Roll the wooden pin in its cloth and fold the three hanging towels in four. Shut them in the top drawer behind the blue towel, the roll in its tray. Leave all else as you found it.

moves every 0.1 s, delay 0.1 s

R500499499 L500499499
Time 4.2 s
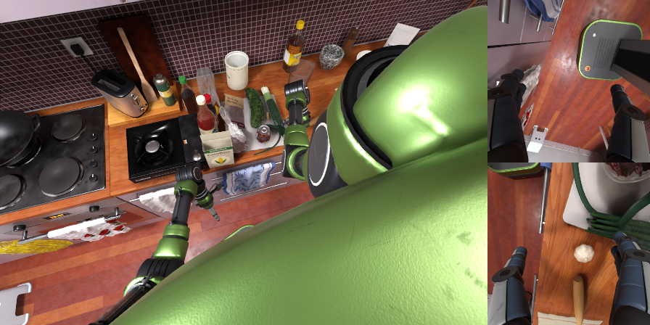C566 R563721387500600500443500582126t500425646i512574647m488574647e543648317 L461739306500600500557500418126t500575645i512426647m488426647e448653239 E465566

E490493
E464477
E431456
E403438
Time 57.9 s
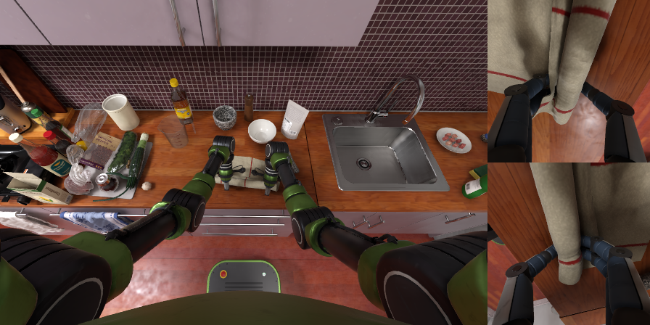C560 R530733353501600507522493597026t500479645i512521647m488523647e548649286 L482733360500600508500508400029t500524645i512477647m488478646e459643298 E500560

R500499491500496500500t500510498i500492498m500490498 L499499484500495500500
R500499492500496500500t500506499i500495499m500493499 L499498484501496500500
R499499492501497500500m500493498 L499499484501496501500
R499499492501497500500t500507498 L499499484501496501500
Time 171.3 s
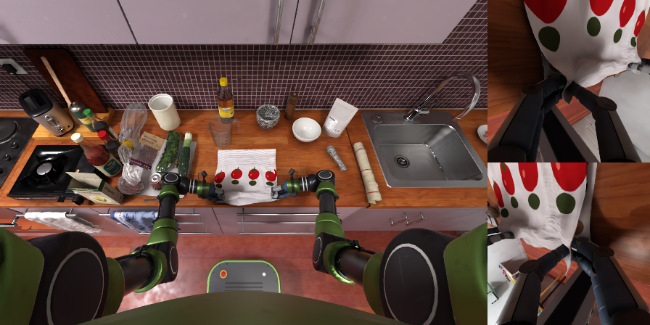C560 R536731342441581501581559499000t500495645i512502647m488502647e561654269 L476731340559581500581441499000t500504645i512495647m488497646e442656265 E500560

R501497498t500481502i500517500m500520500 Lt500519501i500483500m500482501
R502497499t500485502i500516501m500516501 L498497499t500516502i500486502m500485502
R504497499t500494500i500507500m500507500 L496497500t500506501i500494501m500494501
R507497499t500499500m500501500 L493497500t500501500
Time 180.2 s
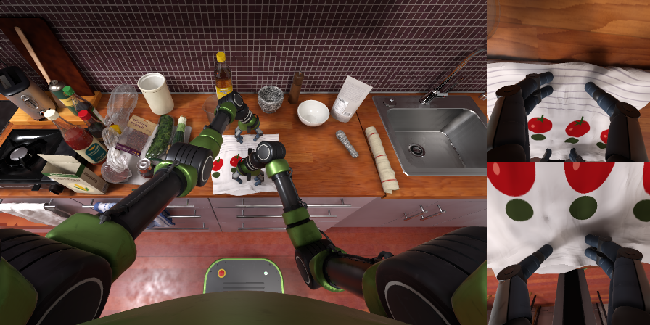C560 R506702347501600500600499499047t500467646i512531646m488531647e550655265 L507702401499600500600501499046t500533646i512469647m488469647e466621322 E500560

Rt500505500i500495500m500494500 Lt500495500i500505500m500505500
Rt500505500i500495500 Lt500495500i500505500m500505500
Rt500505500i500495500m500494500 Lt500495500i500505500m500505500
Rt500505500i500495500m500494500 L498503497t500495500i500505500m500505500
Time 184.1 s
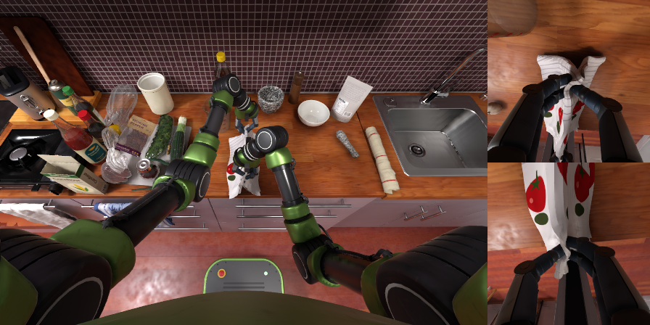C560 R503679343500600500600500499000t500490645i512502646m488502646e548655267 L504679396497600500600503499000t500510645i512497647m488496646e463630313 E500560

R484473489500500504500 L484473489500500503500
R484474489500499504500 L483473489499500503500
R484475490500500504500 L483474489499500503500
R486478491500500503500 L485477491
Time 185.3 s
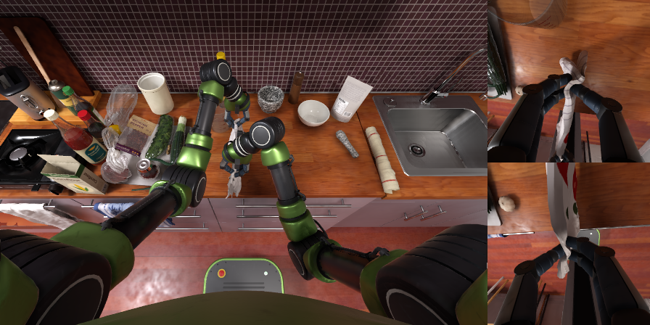C560 R494663338491600500600509499000t500490645i512502646m488502646e546654270 L494663391492600500600508499000t500510645i512497647m488496646e461632311 E500560

hold
hold
hold
hold
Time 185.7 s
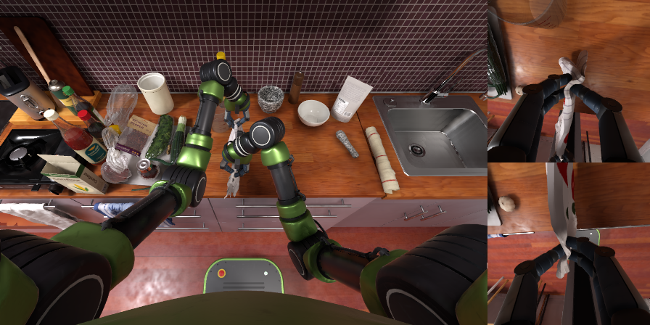C560 R494663338491600500600509499000t500490645i512502646m488502646e546654270 L494663391492600500600508499000t500510645i512497647m488496646e461632311 E500560

hold
hold
hold
hold
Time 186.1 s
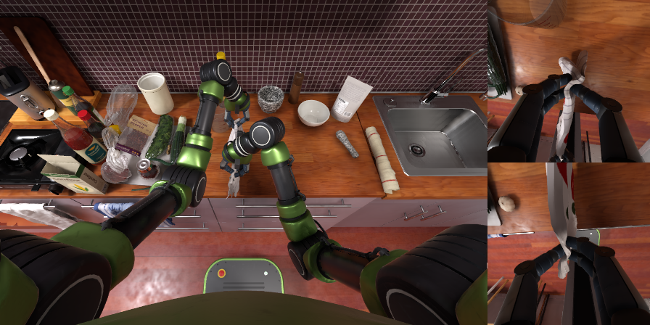C560 R494663338491600500600509499000t500490645i512502646m488502646e546654270 L494663391492600500600508499000t500510645i512497647m488496646e461632311 E500560

hold
hold
hold
hold
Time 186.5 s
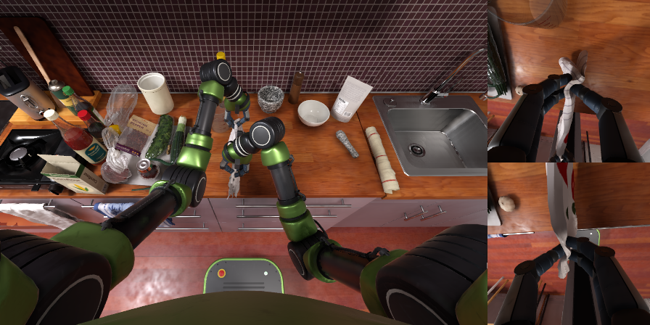C560 R494663338491600500600509499000t500490645i512502646m488502646e546654270 L494663391492600500600508499000t500510645i512497647m488496646e461632311 E500560

hold
hold
hold
hold
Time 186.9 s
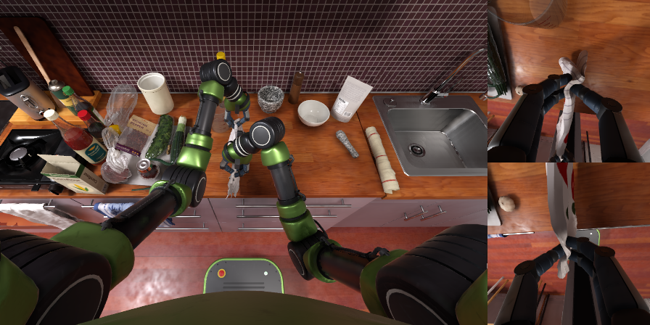C560 R494663338491600500600509499000t500490645i512502646m488502646e546654270 L494663391492600500600508499000t500510645i512497647m488496646e461632311 E500560

hold
B500504500
B500515500
B500530500
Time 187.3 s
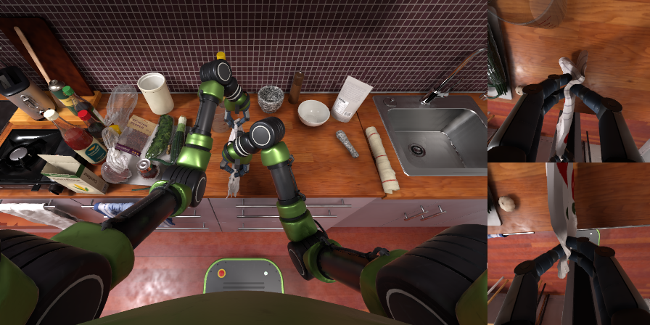C560 R494663338491600500600509499000t500490645i512502646m488502646e545654270 L494663391491600500600509499000t500510645i512497647m488496646e460632311 E500560

B500543500
B500551501
B499554501
B499550500
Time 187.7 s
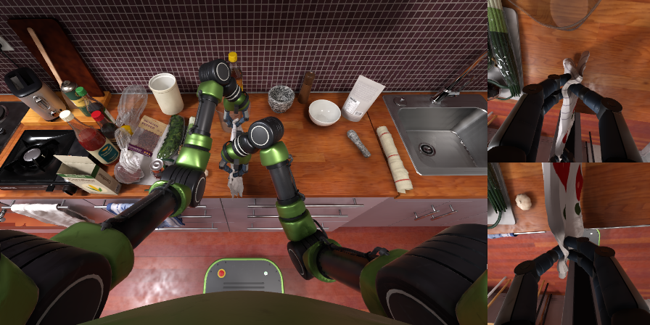C560 R493663338491600500600509499000t500490645i512502646m488502646e544654270 L493663391491600500600509499000t500510645i512497647m488496646e459633311 E500560

B500541500
B500528500
B500513500
hold
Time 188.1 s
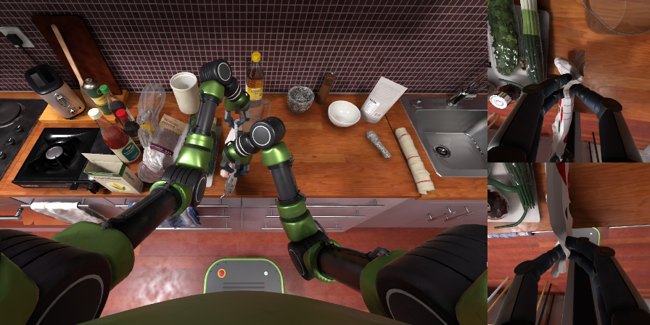C560 R495663338492600500600508499000t500490645i512502646m488502646e549654270 L495663391492600500600508499000t500510645i512497647m488496646e464632311 E500560

hold
hold
hold
hold
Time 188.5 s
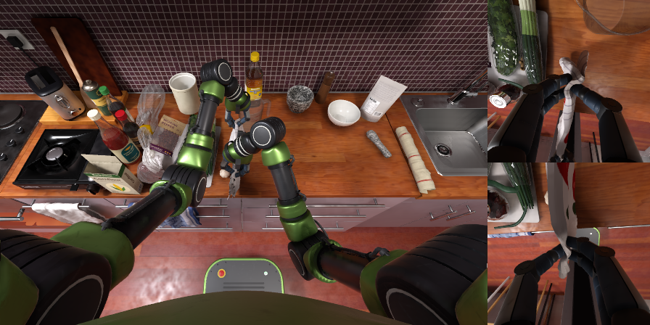C560 R494663338491600500600509499000t500490645i512502646m488502646e545654270 L494663391491600500600509499000t500510645i512497647m488496646e459632311 E500560

hold
hold
hold
hold
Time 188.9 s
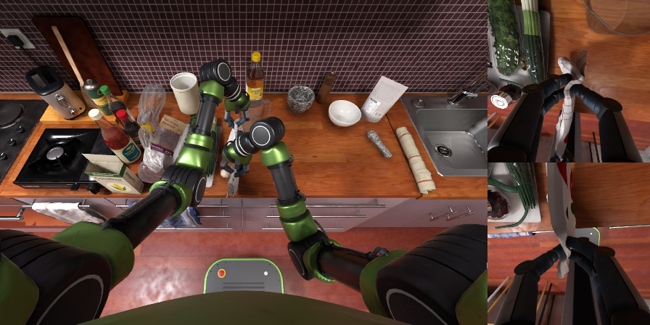C560 R494663338492600500600508499000t500490645i512502646m488502646e547654270 L494663391492600500600508499000t500510645i512497647m488496646e461632311 E500560

hold
hold
hold
hold
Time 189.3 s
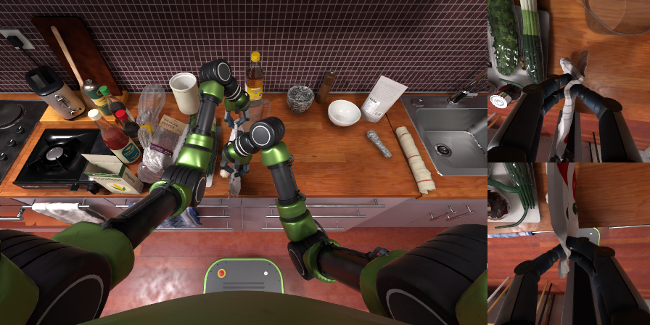C560 R494663338491600500600509499000t500490645i512502646m488502646e546654270 L494663391492600500600508499000t500510645i512497647m488496646e460632311 E500560

hold
hold
hold
hold
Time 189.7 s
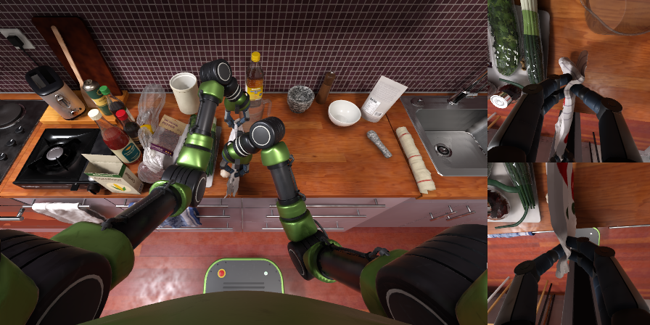C560 R494663338491600500600509499000t500490645i512502646m488502646e546654270 L494663391492600500600508499000t500510645i512497647m488496646e461632311 E500560

hold
hold
hold
hold
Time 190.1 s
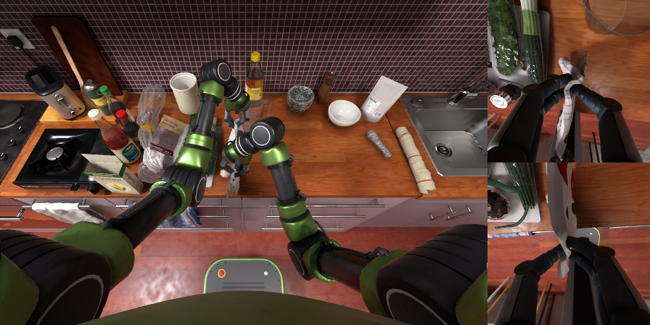C560 R494663338491600500600509499000t500490645i512502646m488502646e546654270 L494663391492600500600508499000t500510645i512497647m488496646e461632311 E500560

hold
hold
hold
hold
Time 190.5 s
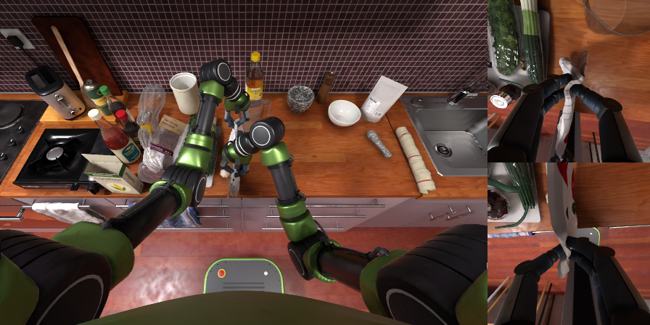C560 R494663338491600500600509499000t500490645i512502646m488502646e546654270 L494663391492600500600508499000t500510645i512497647m488496646e461632311 E500560

hold
hold
hold
hold
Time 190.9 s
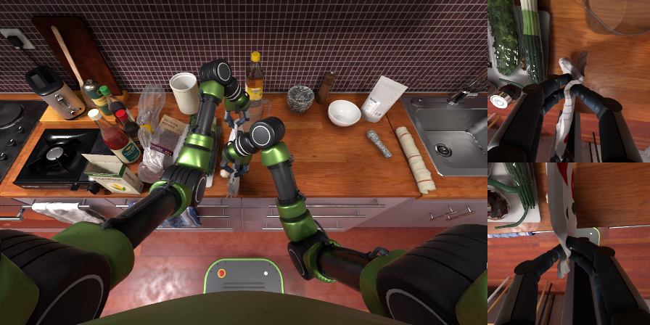C560 R494663338491600500600509499000t500490645i512502646m488502646e546654270 L494663391492600500600508499000t500510645i512497647m488496646e461632311 E500560

hold
hold
hold
hold
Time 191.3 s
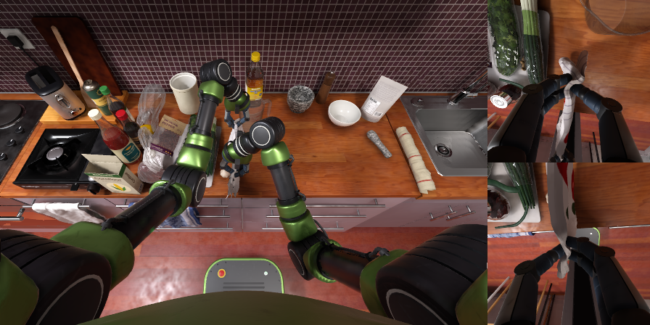C560 R494663338491600500600509499000t500490645i512502646m488502646e546654270 L494663391492600500600508499000t500510645i512497647m488496646e461632311 E500560

R502502498500500501500 L502502498502500501500
R504505498500500503500 L505505497504500503500
R507509497500500505500 L508509496507500505500
R510512497500500506500 L511512496509500506500
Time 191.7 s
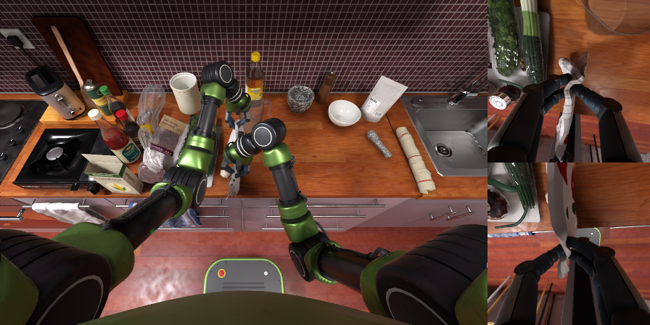C560 R495665338490599500599510499000t500490645i512502646m488502646e547654269 L495664391490599502599510499000t500510645i512497647m488496646e461633310 E500560

R512514496501500507500 L514513496511499507500
R514514497501500507500 L515514495511499507500
R516513497500500508500 L517513496510499508500
R518512498500500508500 L519513497507499509500
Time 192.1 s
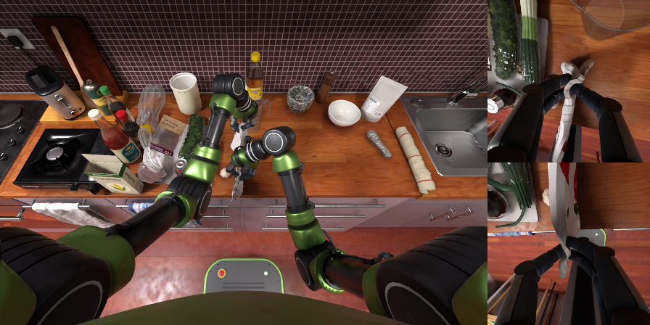C560 R499670337480598500598520499000t500490645i512502646m488502646e551656262 L500670390481597515598519502000t500509645i512497647m488496646e465638303 E500560

R521512498500500509500 L522511498505499509500
R523510498500500509500 L524510499502499509500
R525510498500500510500 L526509499501499509500
R525509498500500510500 L526508499501498509500
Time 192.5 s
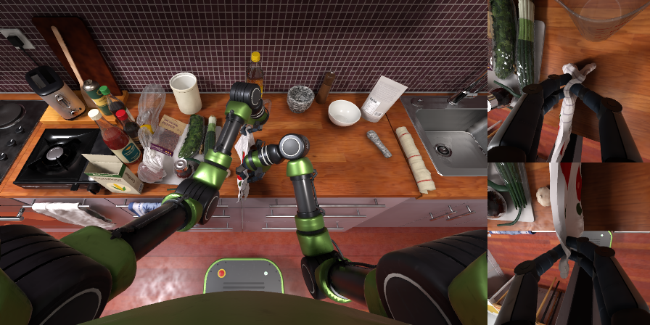C560 R505673337471596500596529499000t500490645i512502646m488502646e553656258 L506673390472594518596528504000t500509645i512497647m488496646e469637302 E500560

R525511498500500509500 L525510499501498509500
R524512499500500507500 L524511499501498508500
R522514499500500506500 L522514499500499506500
R521515499500500505500 L521515499500499505500
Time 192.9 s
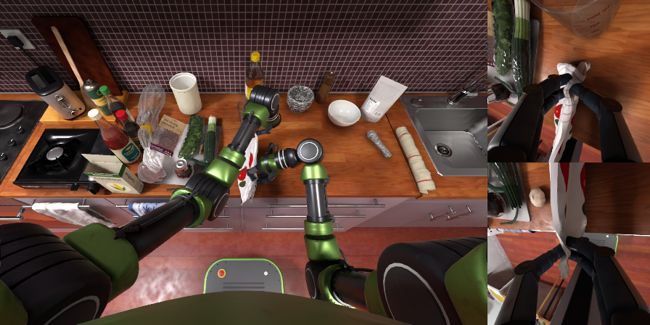C560 R514677337462592500592538499000t500490645i512502646m488502646e555657254 L514677390461590518592538506000t500509645i512496647m488496646e476633304 E500560

R520517499500500504500 L520516499500500504500
R519517498500500504500 L519516499500499504500
R518518498501500504500 L518518499500499503500
R516518498 L517518500501500503500
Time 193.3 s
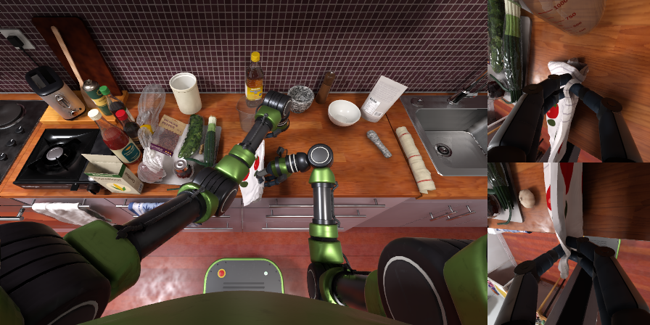C560 R520683337456590500590544499000t500490645i512502646m488502646e555657252 L521683389456588517590543507000t500509645i512496647m488496646e481629306 E500560

R515519499 L514519499
R513519499500500501500 L513518499
R511520499 L511519499
R510519499 L511519500
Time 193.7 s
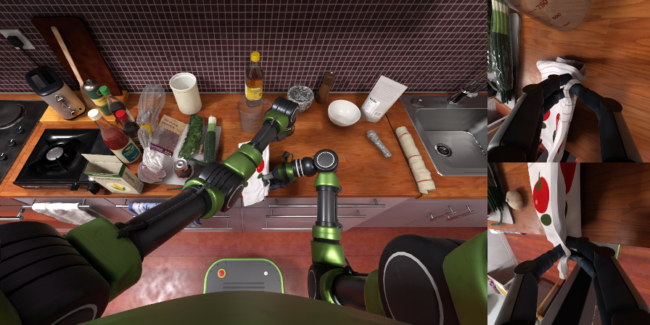C560 R525689337454589501589546499000t500490645i512502646m488502646e555657251 L526689389454587518589545507000t500509645i512496647m488496646e485625307 E500560

R510520499 L510520499
R510519499500500499500 L510519500
R509516498 L509516499
R507512498 L507512499
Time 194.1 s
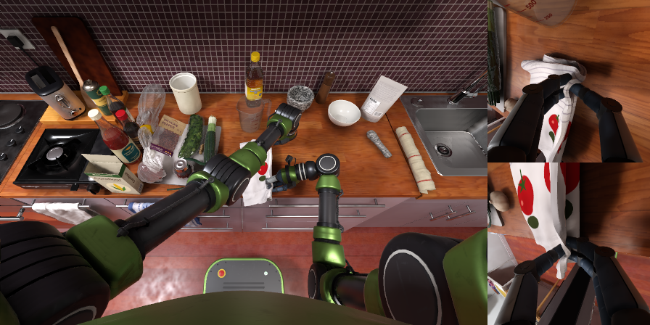C560 R529696337454589501589546498000t500490645i512502646m488502646e555657251 L530696389454587518589545507000t500509645i512496647m488496646e489620310 E500560

R504507498
L500503499
hold
hold
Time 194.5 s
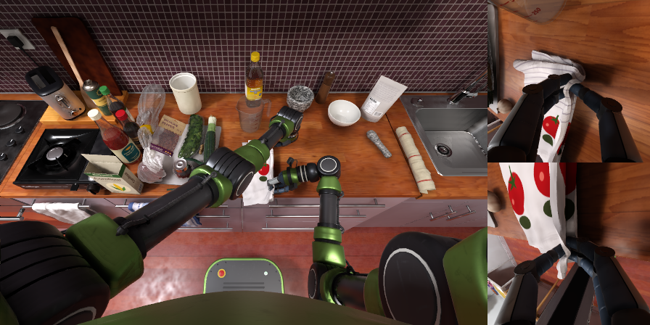C560 R531699336454589501589546498000t500490645i512502646m488502646e555657251 L532699389454587518589545507000t500509645i512496647m488496646e491616312 E500560

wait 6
R499499499t500523487i500483490m500483490 L499498499501499500500t500477487i500519489m500518490
R500499499t500511494i500495496m500495496 L499498499502499500500t500489494i500507495m500506496
R501499499t500496499i500511499m500511499 L500498499503500500500t500505499i500491498m500490499
R502498499t500489501i500517501m500517501 L502498499503500500500t500512501i500484500m500484500
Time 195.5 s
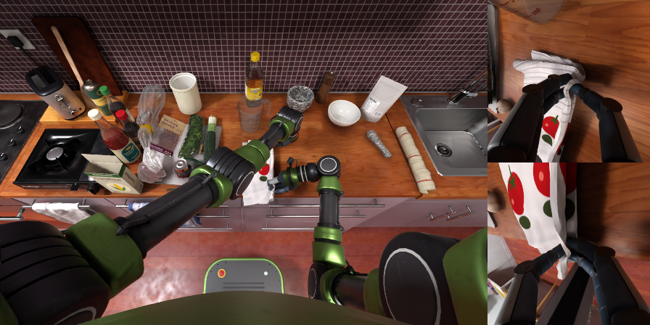C560 R531699337454589501589546498000t500490644i512503646m488503646e555657251 L532699389454587518589545508000t500509645i512496647m488496646e492616312 E500560

R505497499t500487502i500517501m500518501 L505497498503500500500t500514502i500483501m500484501
R507496499t500492502i500510501m500511501 L507496497503500500500t500509501i500489501m500490501
R510496499i500503500m500504500 L510495498503500500500t500503500i500496500m500497500
R512495499 L512495498503500500500
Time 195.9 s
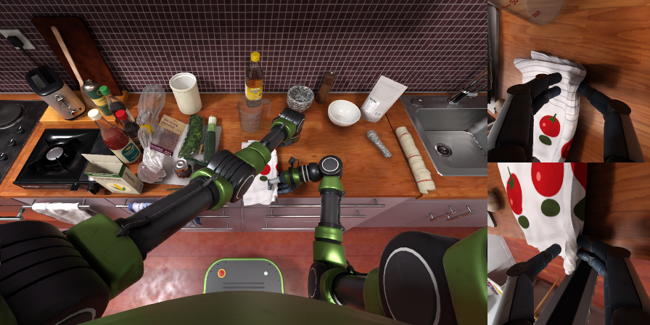C560 R533698336454589501589546498024t500479645i512520647m488520646e555657251 L534698389454586521589545509024t500522645i512480647m488480646e492617310 E500560

R514493499 L513493498503500500500t500499500i500501500
R515491499 L514491498503500500500
R515487498 L514487497503500499500
R514483497 L513482496503500499500
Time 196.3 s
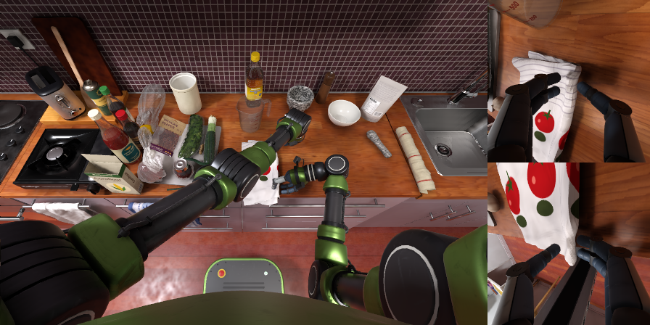C560 R537696336454589501589546498025t500478646i512520647m488521646e556657252 L538696389454585524589545511024t500521645i512480646m488480646e495614310 E500560

R511477495 L510475495503500500500
R507473495 L507472494503500500500
R503479495 L504478494
R501488497 L501488496
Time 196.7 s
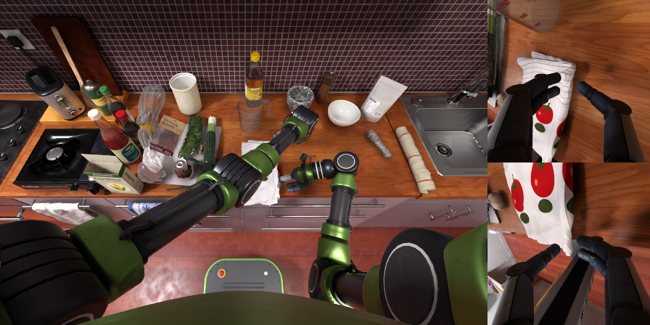C560 R542688335454589501589546498025t500478646i512520647m488521646e556657253 L543688388455585528589543513024t500521645i512480646m488480646e495618306 E500560

hold
hold
hold
hold
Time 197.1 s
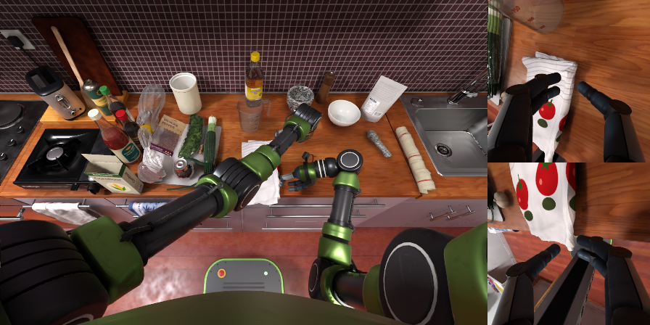C560 R542687335454589501589546498025t500478646i512520647m488521646e556657253 L543687388455585528589543513024t500521645i512480646m488480646e495619306 E500560

hold
hold
R498499499 L497498498
hold
R498499499
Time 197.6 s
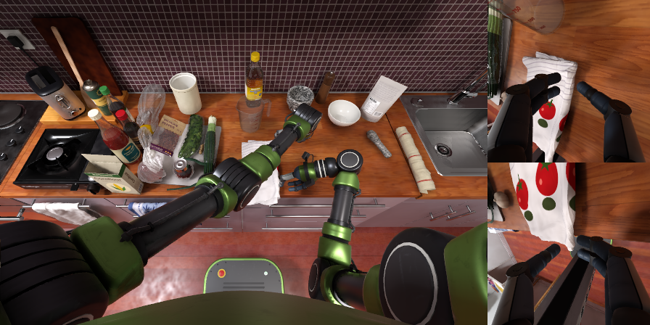C560 R542687335454589501589546498025t500478646i512520647m488521646e556657253 L543687388455585528589544513024t500521645i512480646m488480646e495619306 E500560

hold
hold
R501496499504500500500t500492499i500508500m500508500 L492494494502502498500t500509500i500491500m500491500
R503493499507500500500t500485499i500516500m500515500 L484488489504504495500t500516500i500484500m500484500
R505489499511500500500t500486500m500514500 L473480481507506492500
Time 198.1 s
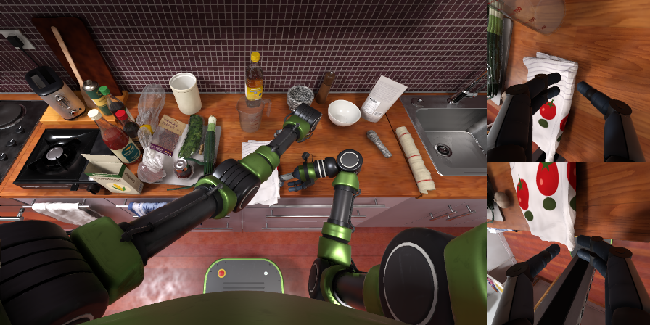C560 R542686335454589501589546499028t500477646i512522647m488522646e556657252 L542686387455585529589543512027t500523645i512478647m488478646e494621305 E500560

R506486499514499500500 L466474477508507490500
R507484499517499501500 L459471472509509489500m500497500
R509483500519499501500 L454471471510510488500
R509485500520499501500 L451474469511511487500
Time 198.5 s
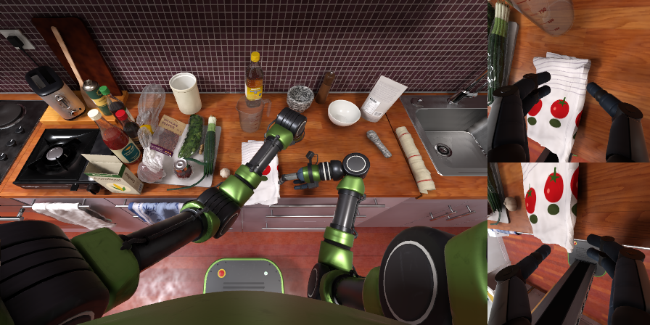C560 R544682335454588514589545506055t500463646i512536647m488535646e555657249 L533679382468586539594532508055t500537645i512465647m488465646e480639292 E500560

R508487501520500501500 L447478468512510487500
R505490501518500501500 L445484468512510487500
R502492501517500501500 L443491468511510487500
R501495500516500500500 L442496469511511487500
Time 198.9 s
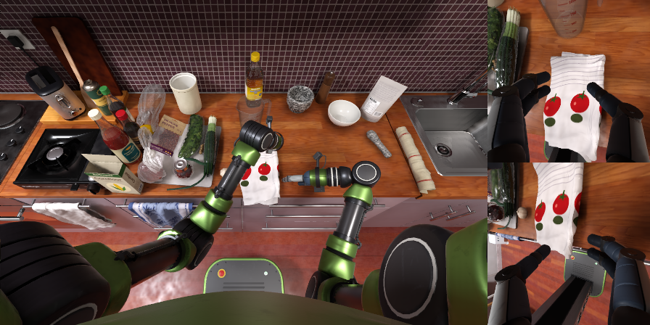C560 R547678336453582534588544517056t500463646i512536647m488536646e553657244 L517672372487584553599516499055t500537645i512464647m488464646e461652275 E500560

R501496500516499500500 L442500469511511487500
R501497500516499500500 L443502469511511487500
R501497500516499501500 L443503470511510487500
R501497501516500501500 L443504470511510487500
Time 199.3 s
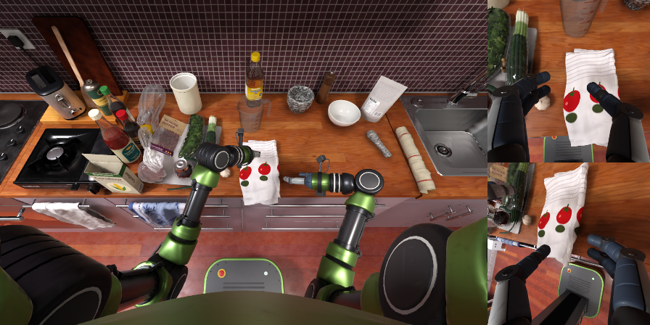C560 R548676337452574548588540526056t500463646i512536647m488536646e550656240 L498671363507577563599501487055t500537645i512464647m488464646e446657254 E500560

R501497501516500501500 L444504471511510487500
R501497501516500501500 L444504471511510487500
R501497501516500500500 L445504471511510486500
R502497501516500500500 L445504471511510486500
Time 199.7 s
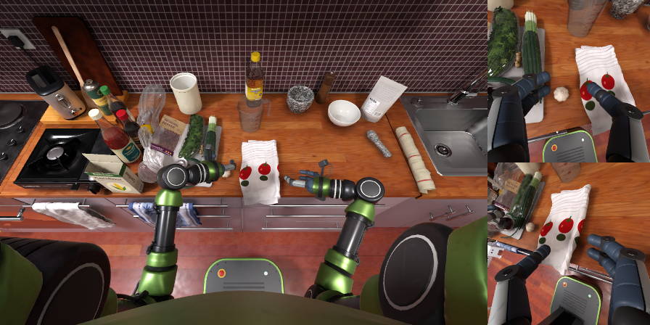C560 R549675338451563561587535533056t500463646i512536647m488536646e548656237 L479673353527567569596488474055t500537645i512464647m488464646e444656235 E500560

R502497501516500500500 L445504471511510487500
R501498501514499501500 L450503474510509488500
R501498501511500501500 L459503479508507491500
R501499500507500501500 L472502485506505494500
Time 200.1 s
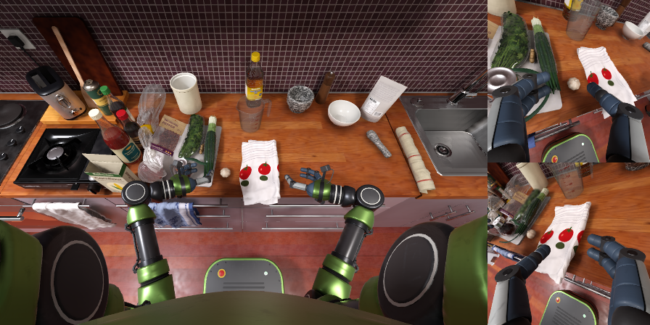C560 R549674339451551571587529539056t500463646i512536647m488536646e546655234 L461673344545552573589477462055t500537645i512464647m488464646e453654231 E500560

R500499500504500500500 L485501492503503497500
hold
hold
hold
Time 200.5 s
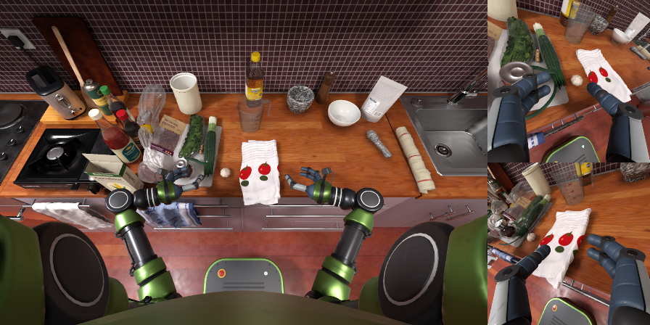C560 R549674340451546574587526541056t500463646i512536647m488536646e545655233 L454674341551545573586474456055t500537645i512464647m488464646e455655234 E500560

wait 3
R501499499 L501501500
hold
L501501500
hold
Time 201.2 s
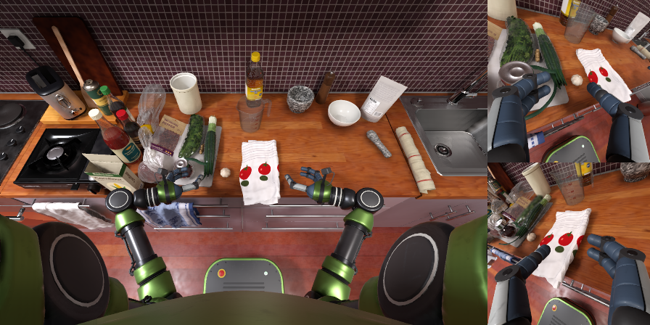C560 R549674340451546574587526541056t500463646i512536647m488536646e545655233 L454674341551545573586474456055t500537645i512464647m488464646e455655234 E500560

hold
R500500500 B497502500
B488508500
B475515500
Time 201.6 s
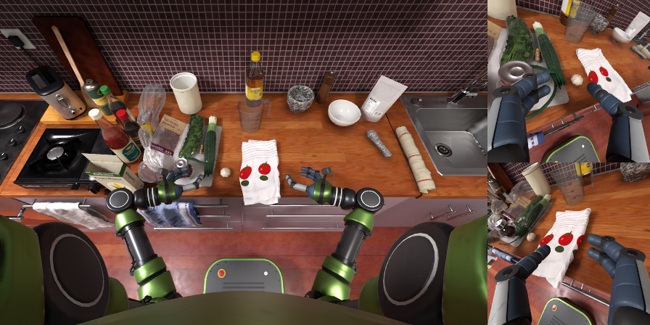C560 R549674339451546574587527541056t500463646i512536647m488536646e545655233 L454674341551546573586474457055t500537645i512464647m488464646e455655233 E500560

B463522500
B455526500
B451529500
B452528500
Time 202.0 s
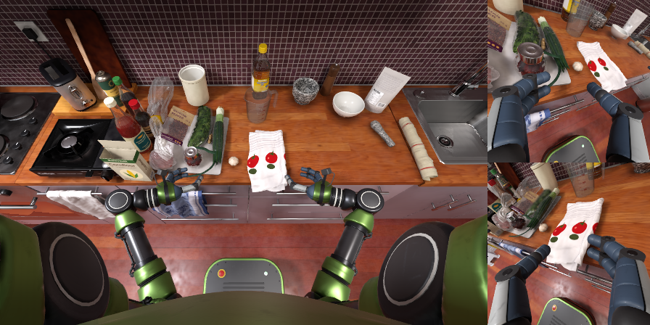C560 R549673339451546574587526541056t500463646i512536647m488536646e545655233 L454674340551545573586474456055t500537645i512464647m488464646e456655234 E500560

R501501502 B458525500
B467519500
B479512500
B491505500
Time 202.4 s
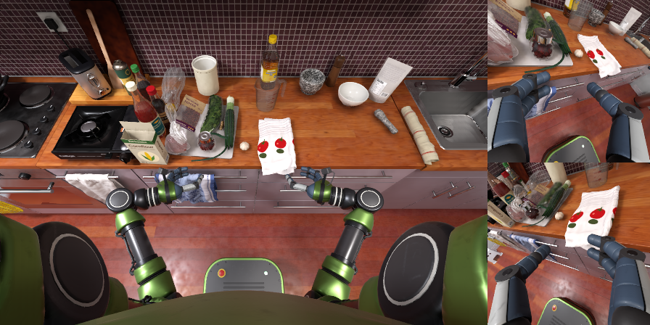C560 R550673340451546574587526541056t500463646i512536647m488536646e547655237 L455674342551545573586474456055t500537645i512464647m488464646e457655237 E500560

B499504500
B501508500
B501514500
B500521500
